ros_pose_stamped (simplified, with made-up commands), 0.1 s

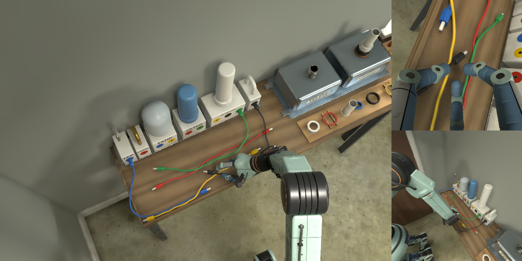R 465 -40 49, 34 61 -72, 93 -11 35, 22, tips 0 -19 146, 16 10 147, -17 10 147. Base. Camera 173 210 1414, 33 -16 -93, -44 -90 -1
pose: {position: {x: 0.4653, y: -0.0399, z: 0.0491}, orientation: {x: -0.653, y: -0.658, z: -0.362, w: 0.099}}
gripper: {position: 0.0225}
thumb: {thumb_x: 0.0000, thumb_y: -0.0195, thumb_z: 0.1465}
index: {index_x: 0.0165, index_y: 0.0095, index_z: 0.1466}
middle: {middle_x: -0.0166, middle_y: 0.0098, middle_z: 0.1466}
base: {forward: 0.0000, left: 0.0000, turn_left: 0.000}

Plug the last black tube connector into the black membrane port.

pose: {position: {x: 0.4643, y: -0.0383, z: 0.0420}, orientation: {x: -0.651, y: -0.662, z: -0.359, w: 0.098}}
gripper: {position: 0.0227}
thumb: {thumb_x: 0.0000, thumb_y: -0.0198, thumb_z: 0.1465}
index: {index_x: 0.0168, index_y: 0.0096, index_z: 0.1467}
middle: {middle_x: -0.0166, middle_y: 0.0098, middle_z: 0.1468}
base: {forward: -0.0001, left: 0.0000, turn_left: 0.000}
